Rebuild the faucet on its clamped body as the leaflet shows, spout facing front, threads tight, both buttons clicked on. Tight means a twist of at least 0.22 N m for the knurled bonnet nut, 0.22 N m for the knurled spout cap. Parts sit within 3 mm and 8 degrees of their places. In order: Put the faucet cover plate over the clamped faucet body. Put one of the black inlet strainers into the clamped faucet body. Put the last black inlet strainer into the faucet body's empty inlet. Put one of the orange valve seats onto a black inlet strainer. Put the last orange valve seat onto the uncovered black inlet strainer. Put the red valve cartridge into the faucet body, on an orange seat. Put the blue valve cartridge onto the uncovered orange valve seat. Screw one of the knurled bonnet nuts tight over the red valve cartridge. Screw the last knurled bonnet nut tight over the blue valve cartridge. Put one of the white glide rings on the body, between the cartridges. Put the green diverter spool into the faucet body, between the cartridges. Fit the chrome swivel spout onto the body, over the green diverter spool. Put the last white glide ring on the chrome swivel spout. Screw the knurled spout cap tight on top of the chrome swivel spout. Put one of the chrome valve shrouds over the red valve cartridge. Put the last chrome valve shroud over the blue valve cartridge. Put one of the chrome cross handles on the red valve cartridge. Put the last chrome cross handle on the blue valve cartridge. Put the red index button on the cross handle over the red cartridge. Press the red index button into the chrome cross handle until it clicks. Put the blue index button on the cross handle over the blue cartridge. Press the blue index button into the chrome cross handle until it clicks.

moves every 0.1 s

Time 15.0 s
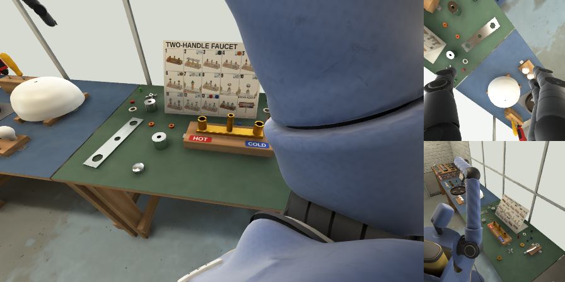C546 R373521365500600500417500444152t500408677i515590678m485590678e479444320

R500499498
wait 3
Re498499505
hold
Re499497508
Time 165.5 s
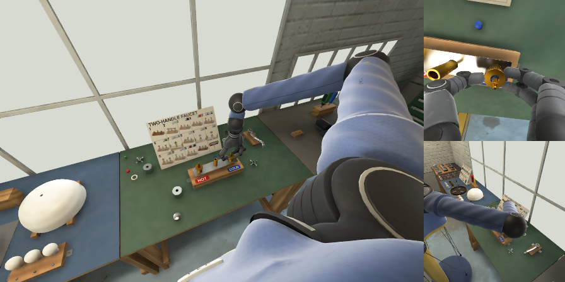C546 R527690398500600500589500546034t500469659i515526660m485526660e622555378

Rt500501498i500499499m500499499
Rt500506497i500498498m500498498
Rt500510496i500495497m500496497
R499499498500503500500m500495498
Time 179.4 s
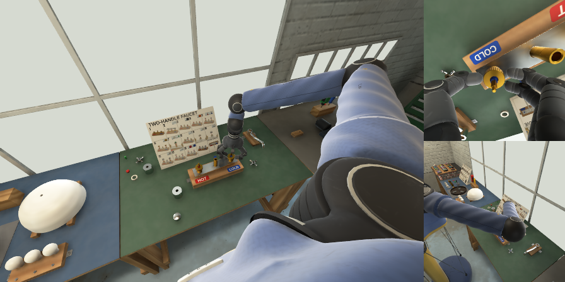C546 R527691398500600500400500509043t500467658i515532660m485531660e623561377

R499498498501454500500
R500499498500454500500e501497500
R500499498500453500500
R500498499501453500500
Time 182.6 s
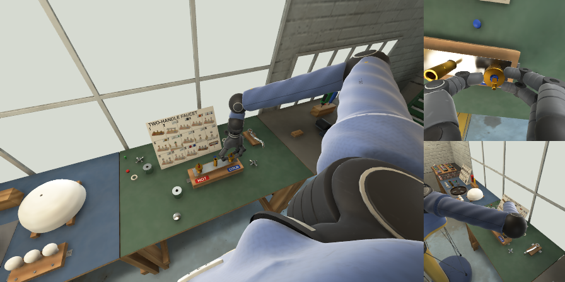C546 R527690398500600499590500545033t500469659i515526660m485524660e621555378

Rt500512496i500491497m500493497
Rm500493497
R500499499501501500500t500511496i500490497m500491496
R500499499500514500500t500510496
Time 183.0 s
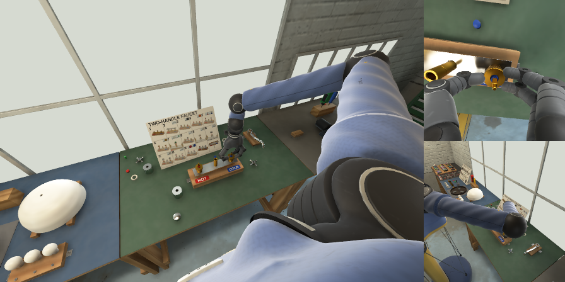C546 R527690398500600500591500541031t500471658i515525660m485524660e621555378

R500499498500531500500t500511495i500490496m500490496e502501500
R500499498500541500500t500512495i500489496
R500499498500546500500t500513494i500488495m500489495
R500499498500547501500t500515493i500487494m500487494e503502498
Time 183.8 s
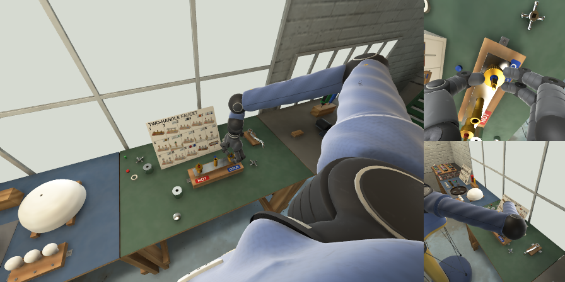C546 R527691398500600500559500419031t500471658i515525660m485524660e622557378

R500499497500548500500
R500499497500548500500
R500499497500548501500
R501498497500547501500e504502497
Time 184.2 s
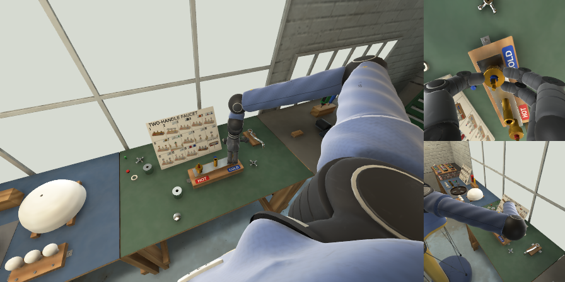C546 R527691397500600500490500400031t500471658i515524660m485524660e622558377

R501498497500547500500
R500499497500548500500
R500498497501548500500
R500498497501548500500e501502499
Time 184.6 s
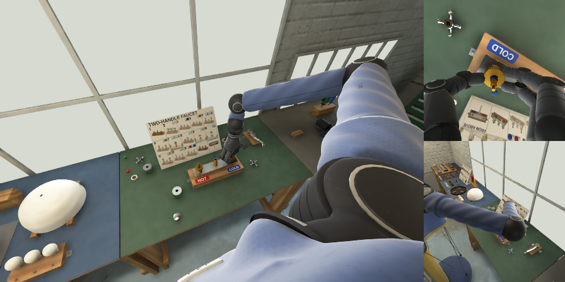C546 R527691398500600500426500432031t500471658i515524660m485524660e623559377

R500498497500548500500
R500498497500548500500
R500498497500548500500e501502499
R500498497500548500500
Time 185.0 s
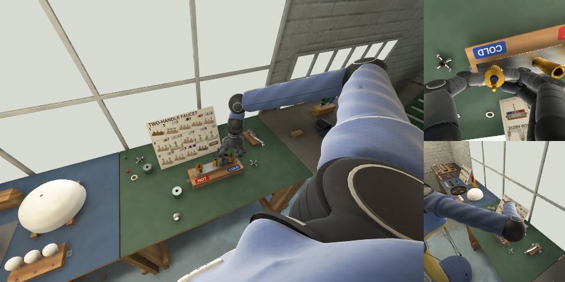C546 R527691398500600500400500499031t500471658i515524660m485524660e623560377

R500498497500548500500
R499498497500547500500e500501500
R499498497500545500500
R499499498500539500500t500514495i500488495m500486493
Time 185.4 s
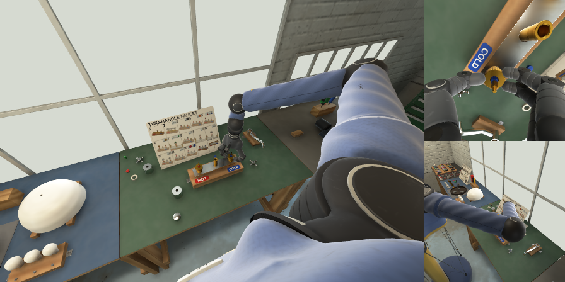C546 R527691397500600500422500563031t500472658i515523660m485526661e623560377

R500499499500523500500
hold
Ri500491495m500483492
hold
Rt500509497i500494497m500488495
Rt500503499i500498499m500496499
Rt500499500i500501500m500501500
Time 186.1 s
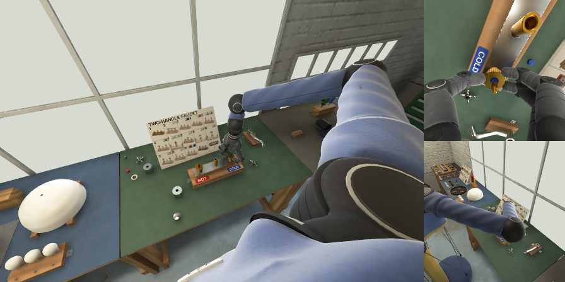C546 R527691397500600500431500572030t500471658i515522660m485527661e623561377

Rt500498500i500502500m500502500
Rt500497500i500504500m500504500
Rt500496501i500505500m500504500
Rt500493501i500510499m500505499
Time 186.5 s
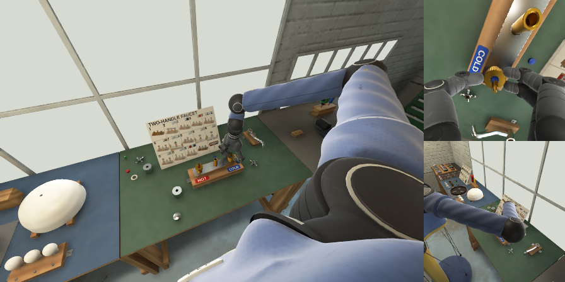C546 R527691398500600500431500572038t500468658i515527660m485530661e623561377

Rt500496500i500510499
Rt500499500i500505500
hold
Rt500501500i500499500
Ri500499500
hold
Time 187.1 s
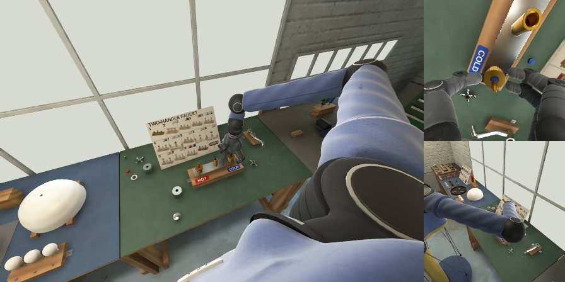C546 R527691398500600500431500572047t500465659i515534660m485534660e623561377

R500496499t500499501
R500489502500496500500t500503499i500497499m500497499
R500483506500490500500t500502500i500498500m500498500
R501484512500481499500t500505499i500496499m500496499
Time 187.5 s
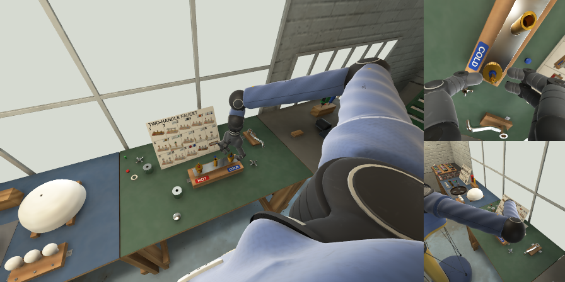C546 R527686400500600500423500564043t500467659i515532660m485532660e624560376

R502489519500471499500t500501500i500499500m500500501
R502496524500465500500e496495503
R501500527500461500500i500501501e493494505
R498503528501459500500t500499500
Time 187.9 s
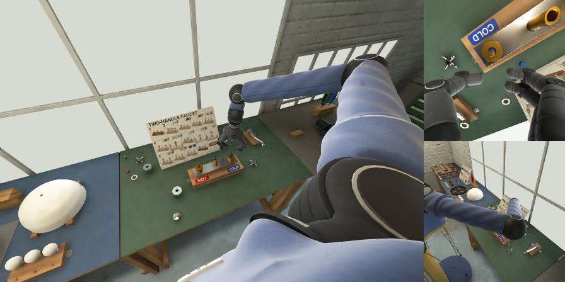C546 R528686412500600499401500514041t500468658i515531660m485532660e622558378

R496505528501458500500
R496506528501458500500
R495507528501458500500e484499510
R494508528501458500500e480497512
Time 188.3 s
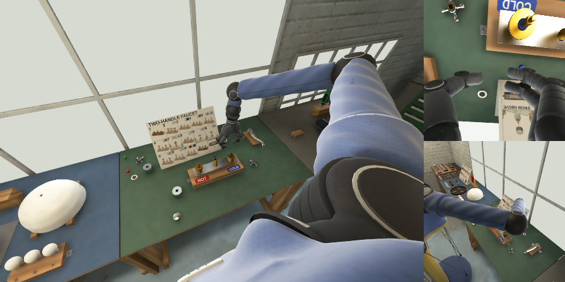C546 R525689424500600499412499452042t500467658i515532660m485532661e616557382

R493508529502457500500
R493508528501457500500
R493509528501458500500
R493509529501458500500e476499511
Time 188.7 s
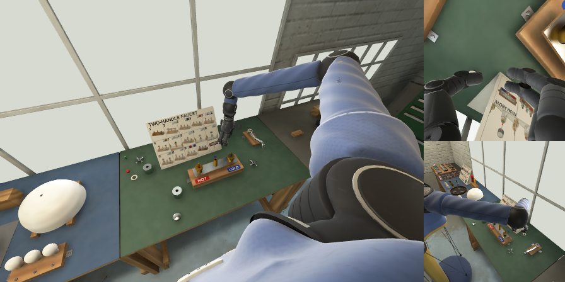C546 R523694438500600499459499409042t500467658i515532660m485532661e606557387

R494509528501458500500e474498512
R493508527502459500500e475500512
R493509525502462500500
R495509521501468500500
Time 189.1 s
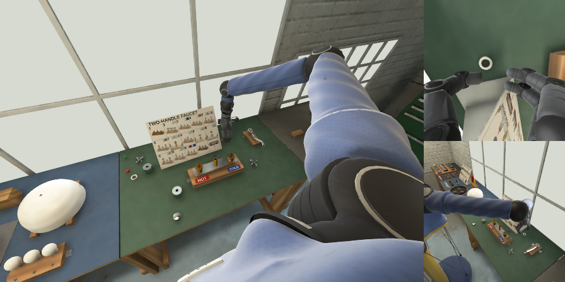C546 R520698450500600499517499402042t500467658i515532660m485532661e596556391

R496511516501475500500
R497511509501484500500
R499510503501493500500
R500506499
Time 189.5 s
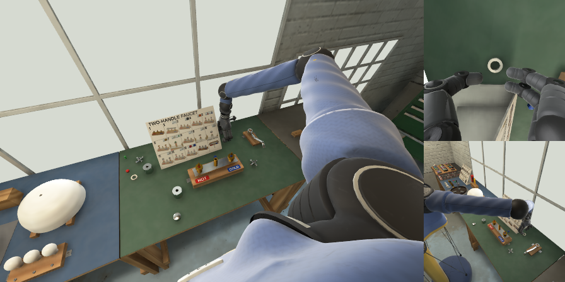C546 R519704454500600499537499407042t500467658i515532660m485532661e590558393

hold
hold
hold
hold
R504507501e494505502
